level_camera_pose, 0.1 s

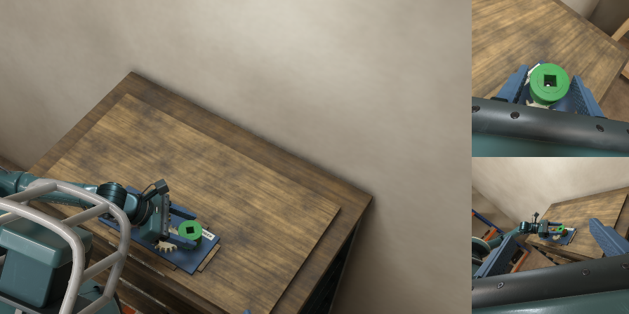R 144 1245 620, -24 17 96, 90 40 16, 110. L -18 1506 970, 82 57 3, 3 1 -100, 64. Base. Camera 1589, 5 78 62, 100 -6 0
R536811405476517596590540516110 L496876493582557503503501400064 B500500500

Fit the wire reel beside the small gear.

L496876493582557503503501400072
